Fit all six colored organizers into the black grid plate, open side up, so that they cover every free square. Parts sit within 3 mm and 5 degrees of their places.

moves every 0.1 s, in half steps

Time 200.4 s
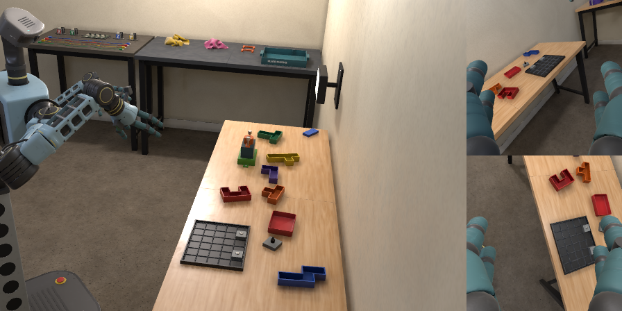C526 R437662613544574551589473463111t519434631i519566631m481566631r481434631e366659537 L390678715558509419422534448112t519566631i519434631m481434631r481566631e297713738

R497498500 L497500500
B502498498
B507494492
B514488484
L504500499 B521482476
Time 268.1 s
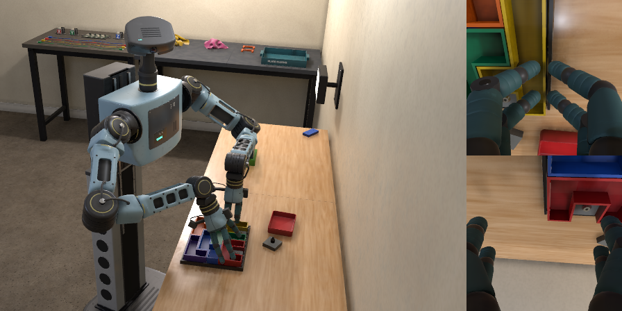C526 R512736565548587485515509599111t519434631i519566631m481566631r481434631e421687533 L514746621501600496514503599009t519513630i519487631m481487631r481512631e524694699

L478416493471524480500i500498500m500498500
L468410489463536474500r500501500
L461408484460544471500t500506500i500494500m500493500r500507500
L453408478469556472500t500518500i500482500m500481500r500518500
L446408474480562475500t500529500i500471500m500470500r500529500
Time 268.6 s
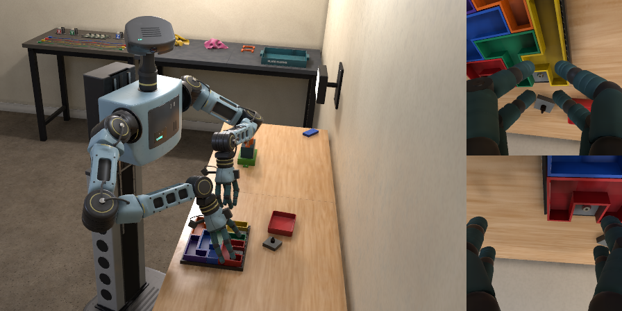C526 R512736565548587485515509599111t519434631i519566631m481566631r481434631e421687533 L509729618513595472540521589025t519521631i519480631m481480631r481520631e527688705

L447414472493562477500t500536500i500463500m500463500r500537500
L452424474500558479500t500535499i500466500m500467500r500534500
L463440480499546482500t500524499i500474499m500474499r500527499
L472458487499532487500
L485476495499518493500
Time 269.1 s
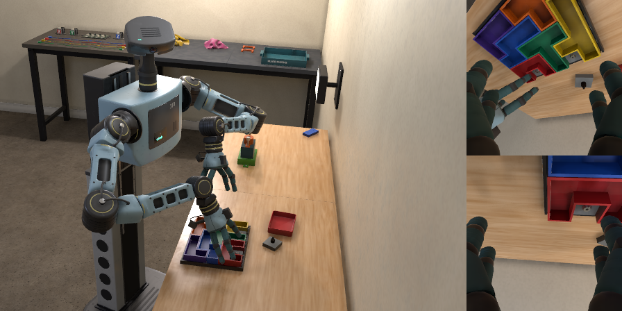C526 R512736565548587485515509599111t519434631i519566631m481566631r481434631e421687533 L500714613514592464572516568112t519566631i519437631m481437631r481564632e530682697

hold
Li500499500
L499498501
hold
hold
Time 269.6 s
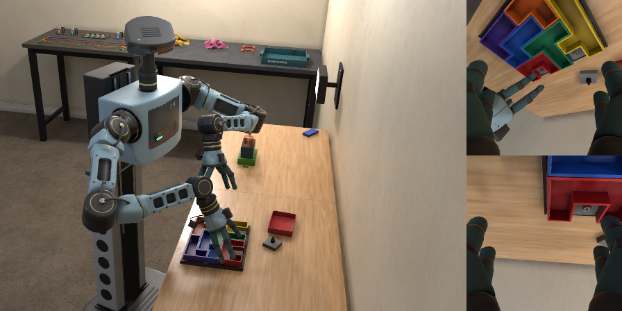C526 R512736565548587485515509598111t519434631i519566631m481566631r481434631e421687533 L499713613514592463574515565112t519566631i519434631m481434631r481567631e530681696

hold
hold
hold
hold
hold
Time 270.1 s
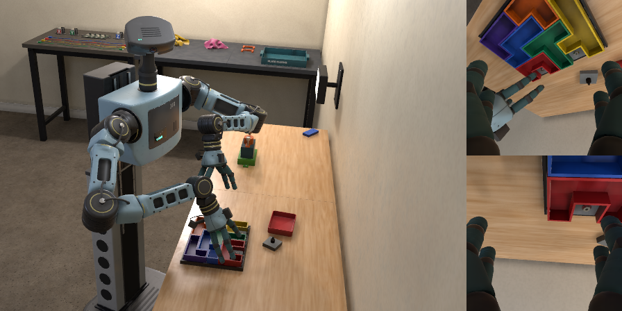C526 R512736565548587485515509598111t519434631i519566631m481566631r481434631e421687533 L499713613514592463574515565112t519566631i519434631m481434631r481567631e530681696

done
